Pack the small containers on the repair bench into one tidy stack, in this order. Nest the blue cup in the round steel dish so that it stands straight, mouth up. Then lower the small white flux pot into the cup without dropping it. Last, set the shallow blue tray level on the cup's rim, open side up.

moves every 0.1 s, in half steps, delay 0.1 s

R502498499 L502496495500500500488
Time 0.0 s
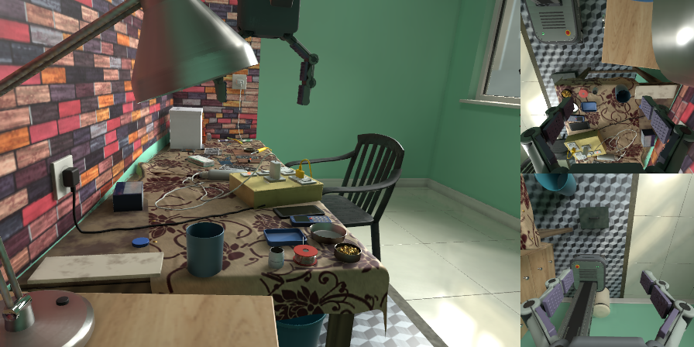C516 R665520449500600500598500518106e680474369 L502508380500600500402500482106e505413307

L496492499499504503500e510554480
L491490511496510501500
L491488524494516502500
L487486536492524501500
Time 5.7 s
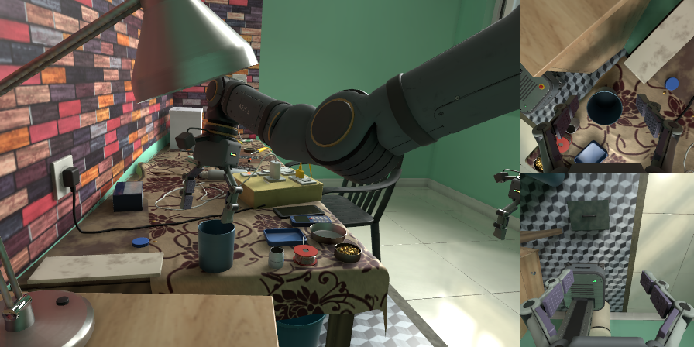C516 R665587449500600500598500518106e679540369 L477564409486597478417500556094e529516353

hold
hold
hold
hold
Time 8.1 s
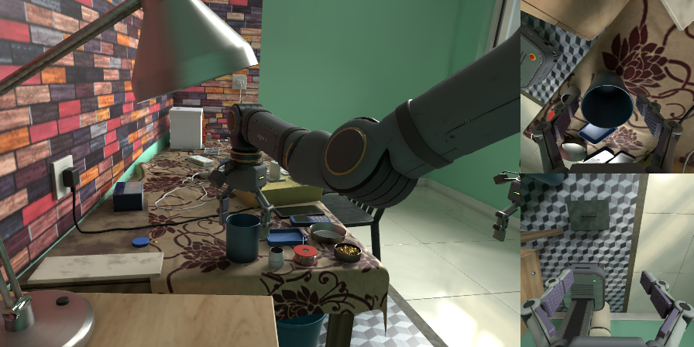C516 R665588449500600500598500518106e679541369 L495578424500600500418500557094e535522352

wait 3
L503496497
L503494497
hold
hold
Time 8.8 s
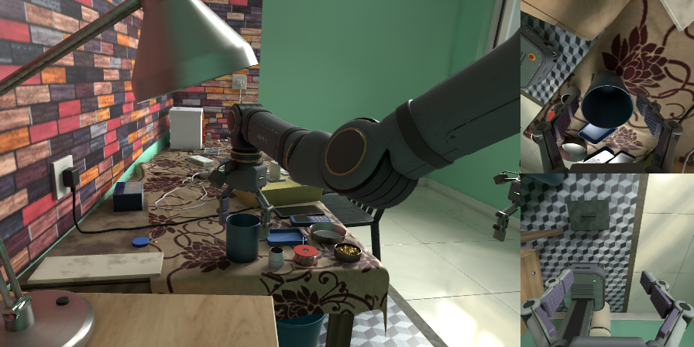C516 R665588449500600500598500518106e679541369 L495577424500600500418500557094e535522352

hold
L504496499500500500474
hold
hold
hold
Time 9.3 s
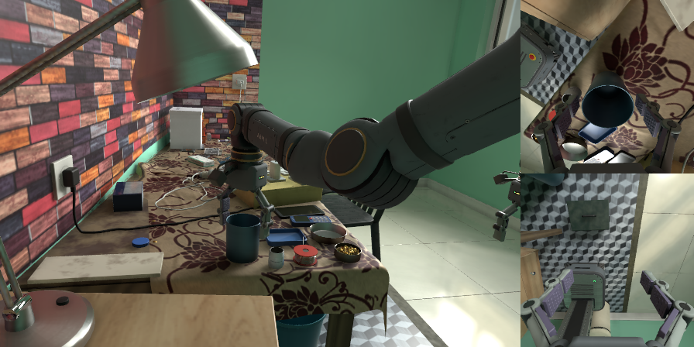C516 R665588449500600500598500518106e679541369 L496577424500600500418500557089e534522352

hold
L501498497
L501492497
L504466499500500500496
L509436501500502500500
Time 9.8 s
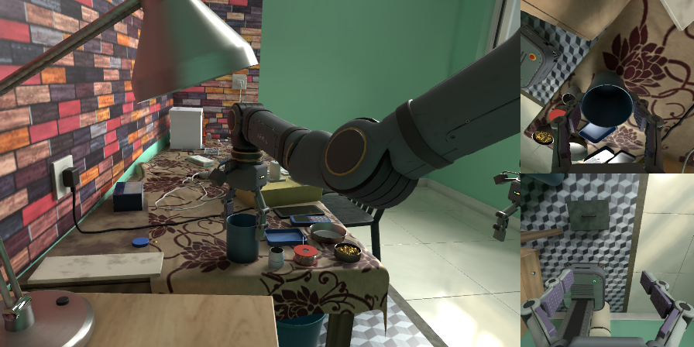C516 R665588449500600500598500518106e679541369 L496577424500600500418500557071e535522352

L525422512500506500500
L548432522500512500500
L579456539500522500500
L600478550500530500500
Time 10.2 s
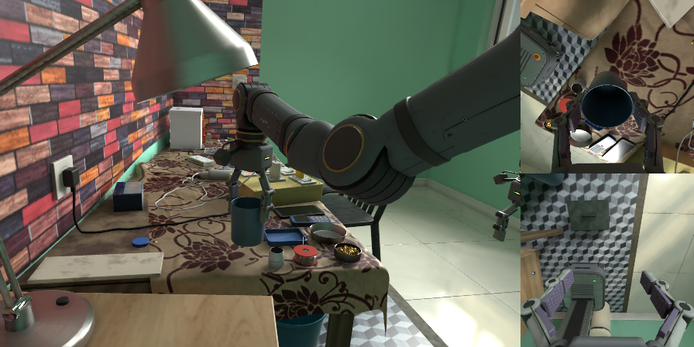C516 R665588449500600500598500518106e679541369 L498568425500600500419500558071e534521353

L616492560500534500500
L618496561500534500500
L618498559502536499500
L613498558501538497500
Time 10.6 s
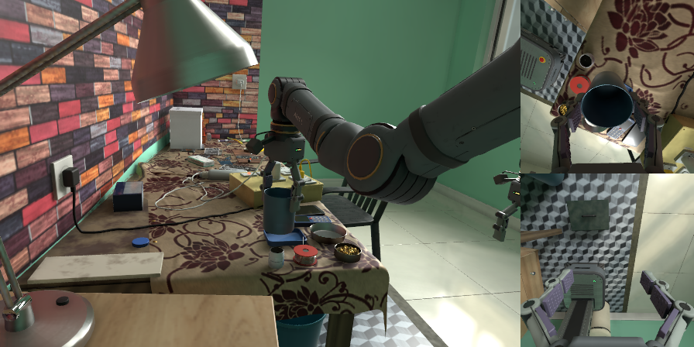C516 R665588449500600500598500518106e679541369 L517564435499600500432500573071e545524360

L610502555501536497500
L603506554502530499500
L592514547502524499500
L576518537502518499500
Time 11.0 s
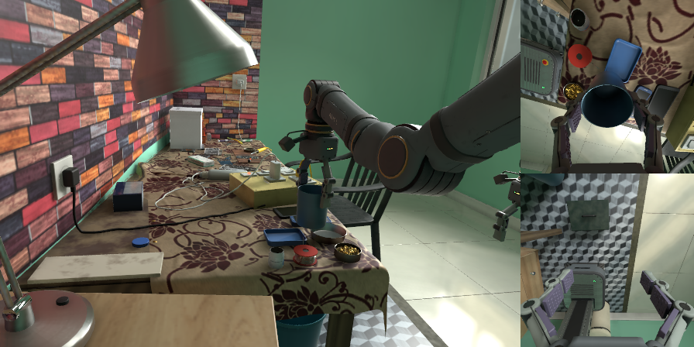C516 R665588449500600500598500518106e679541369 L537565445500600500450500586071e558524368

L548514524
L524506509
L506498500500502500500
hold
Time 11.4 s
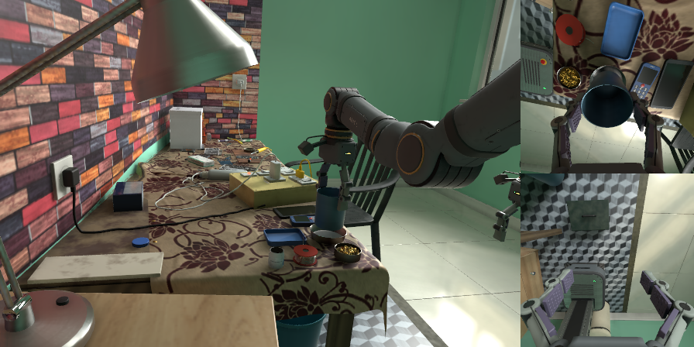C516 R665588449500600500598500518106e679541369 L547568451500600500457500590071e564522371

hold
L499520498
L497540499
L497548499
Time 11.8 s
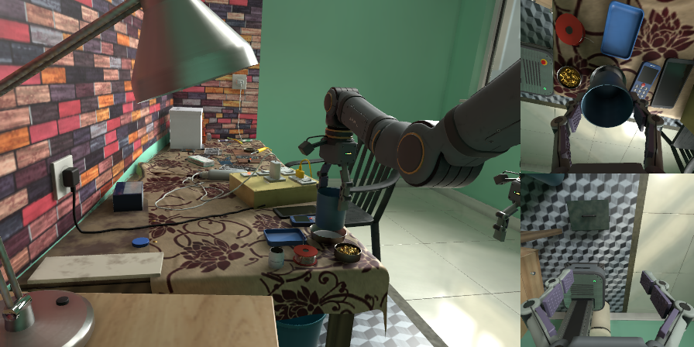C516 R665588449500600500598500518106e679541369 L547568451500600500457500590071e565522372

L499534498
L501516497
hold
hold
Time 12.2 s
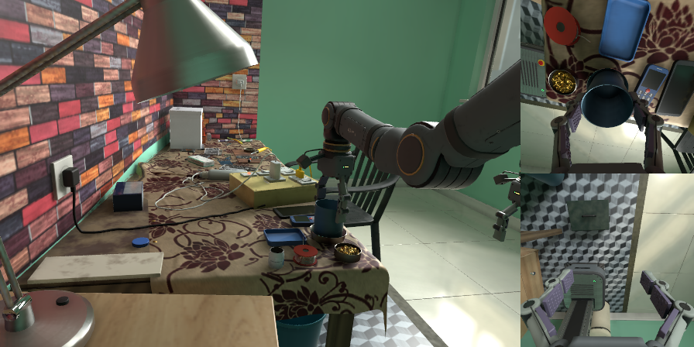C516 R665588449500600500598500518106e679541369 L547576451500600500457500590071e565523371

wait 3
L499498496
hold
hold
L501500497500500500513
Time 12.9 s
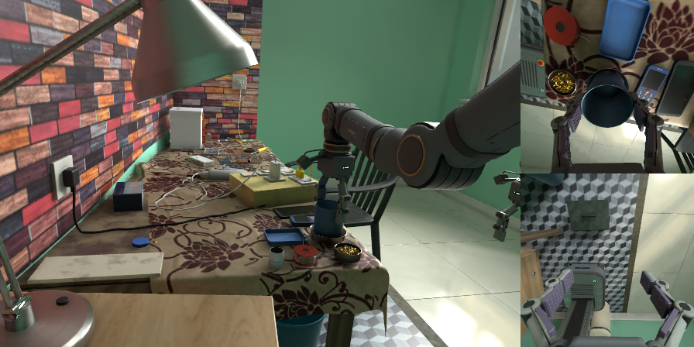C516 R665588449500600500598500518106e679541369 L547576451500600500457500590071e565523371

hold
hold
hold
hold
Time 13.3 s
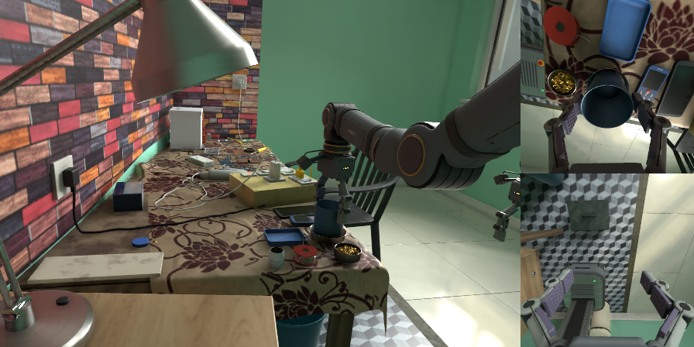C516 R665588449500600500598500518106e679541369 L547576451500600500457500590084e565523371

hold
L501480497
L501450497
L496428493
L488424485500502500500
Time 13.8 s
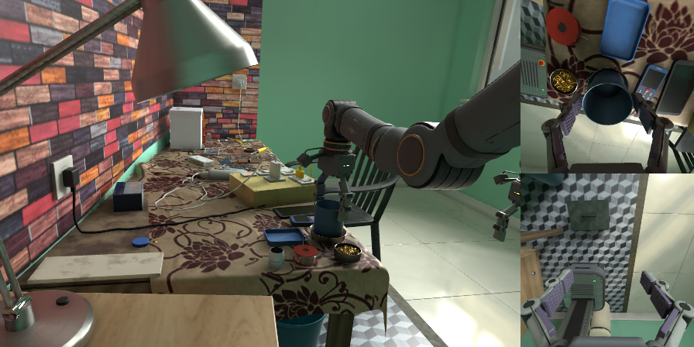C516 R665588449500600500598500518106e679541369 L547574451500600500457500590084e565523371

L477442470502510493500
L463464454503520484500
L449486437503528478500
L439498428504534475500
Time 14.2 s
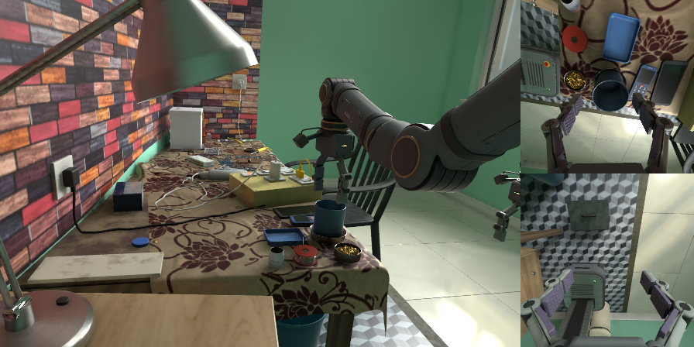C516 R665588449500600500598500518106e679541369 L544563447504600501462500592084e560524369

L436510425504536473500
L435516423504536473500
L437524422504536473500
L437532422505534473500
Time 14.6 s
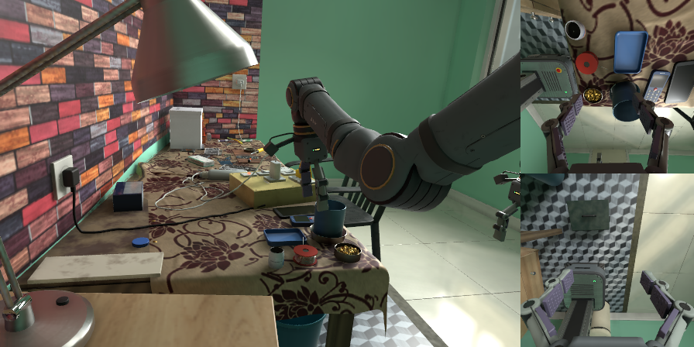C516 R665588449500600500598500518106e680541369 L532564434519598501483502598084e547527358

L441536427504532475500
L449534437504528480500
L465524455503520484500
L483512476
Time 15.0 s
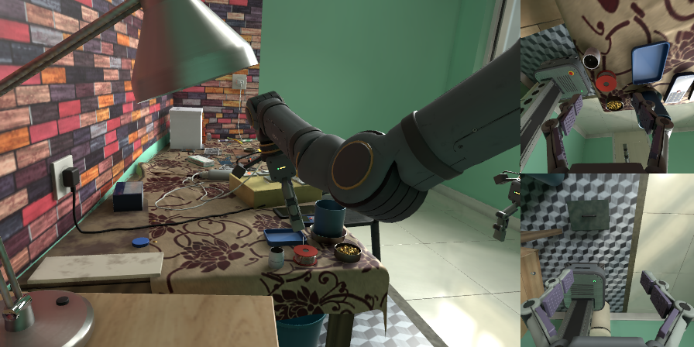C516 R665588449500600500598500518106e680541369 L522570422534594498503501600084e536525349

L497502491501504497500
L501498497
hold
hold
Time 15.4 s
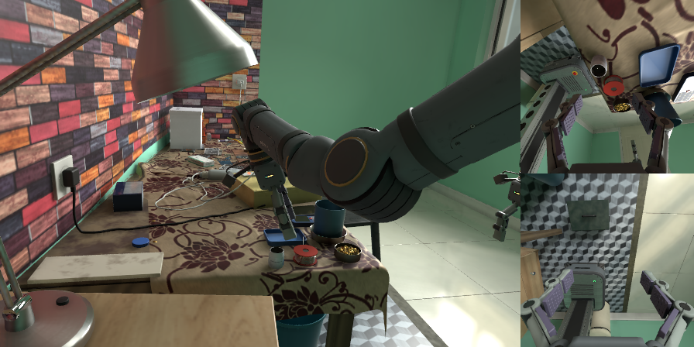C516 R665588449500600500598500518106e679541369 L519572419538593497508500600084e534525347

L497500492500500500460
L494502487500500500460
L488504483500500500460
L488506483500500500460
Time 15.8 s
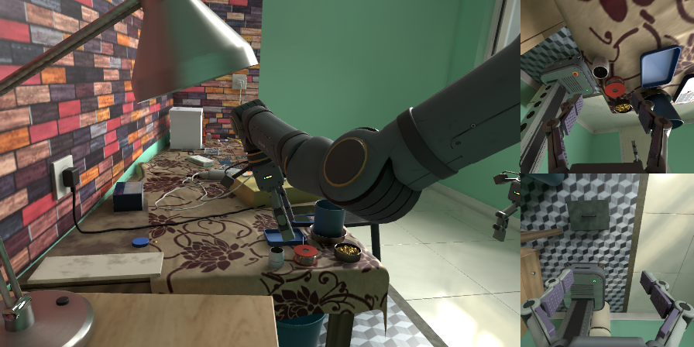C516 R665588449500600500598500518106e679541369 L518572418538593497508500600078e533525347

L488506483500500500460
L490506484500500500460
L490506484501500502468
L490508484
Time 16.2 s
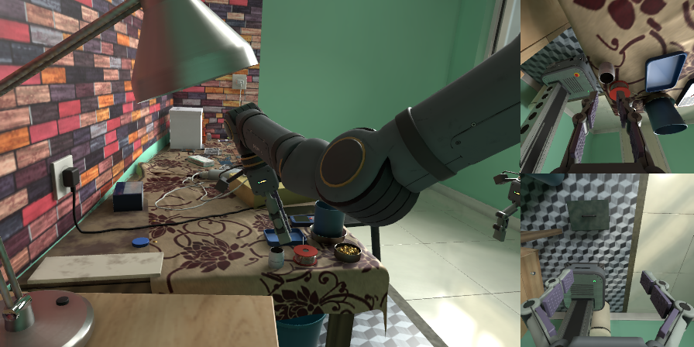C516 R665588449500600500598500518106e679541369 L516574415538593497508500600024e532525345

L490510484
L490512484
L492514488
L495514491
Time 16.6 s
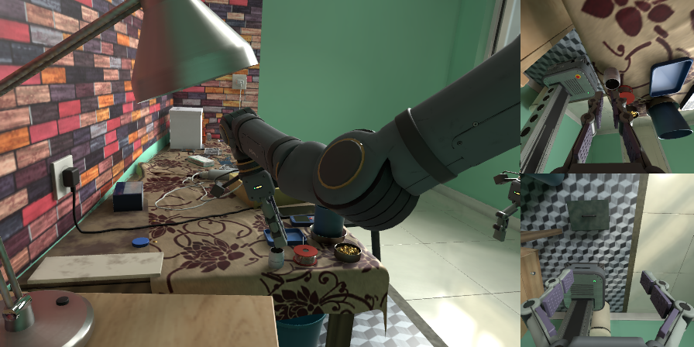C516 R665588449500600500598500518106e679541369 L514576413537593497508500600014e531525343

L498516494
L501518496
L503520497
L504518499
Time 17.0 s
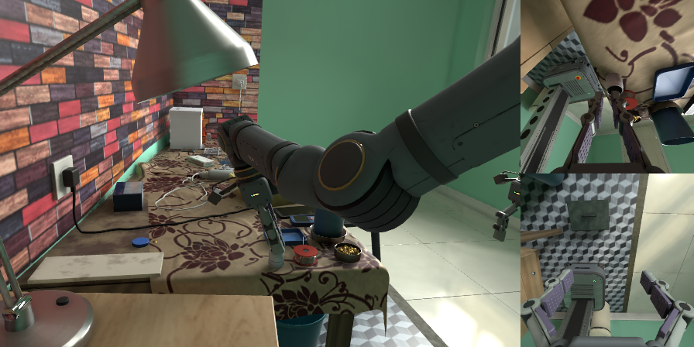C516 R665588449500600500598500518106e679541369 L513580412537593497508500600014e531525342

hold
L502504499
hold
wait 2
L501500497498500501486
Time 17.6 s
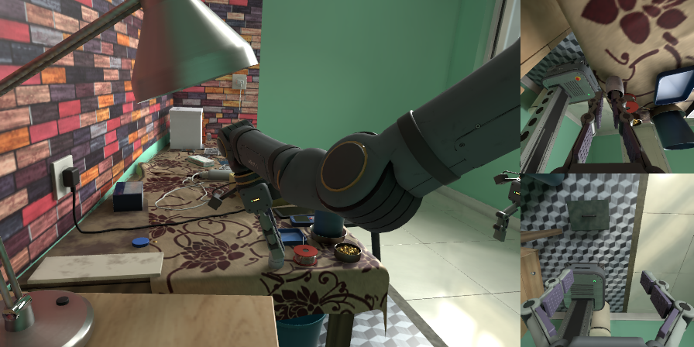C516 R665588449500600500598500518106e679541369 L513582412537593497508500600014e532525343

hold
hold
hold
hold
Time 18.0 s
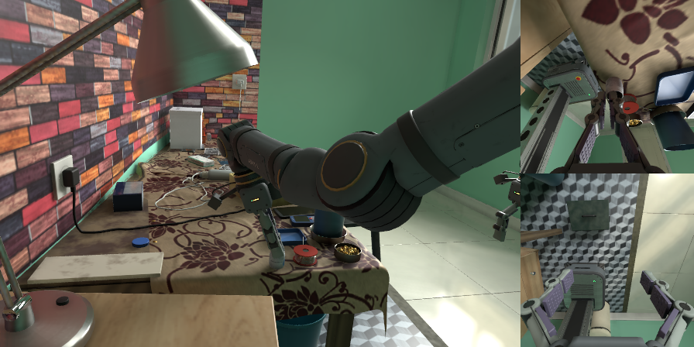C516 R665588449500600500598500518106e679541369 L513582412537593497508500600005e532525343

hold
L504482499
L504454501
L512428511502496499500
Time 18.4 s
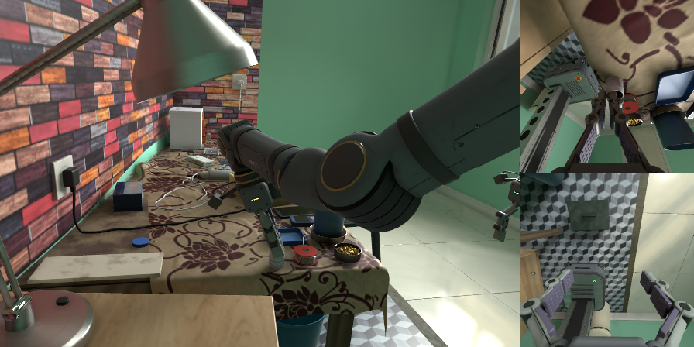C516 R665588449500600500598500518106e679541369 L513581412537593497508501600004e532525343

L525416523502490499500
L542420543500482500500
L559430560499474498500
L570444575499470498500
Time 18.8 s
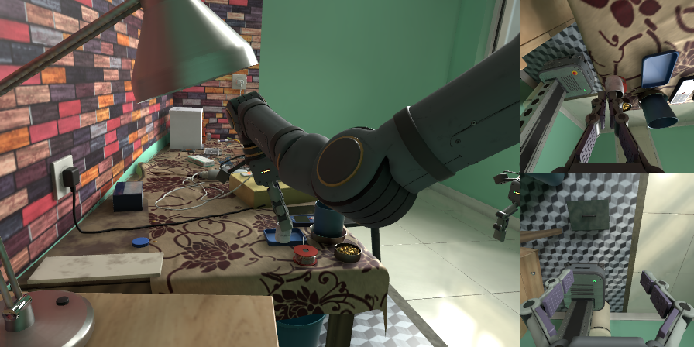C516 R665588449500600500598500518106e679541369 L518567417537593500501500600004e531524343

L577452582500466500500
L579460583500464500500
L579466583500464500500
L580474585502466499500
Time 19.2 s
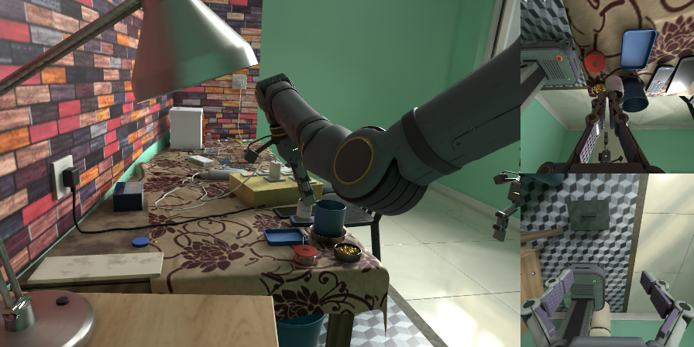C516 R665588449500600500598500518106e679541369 L531559432536593507480501598004e538525352

L580480587502468499500
L576488580502472499500
L565494566500476500500
L547498545501484502500
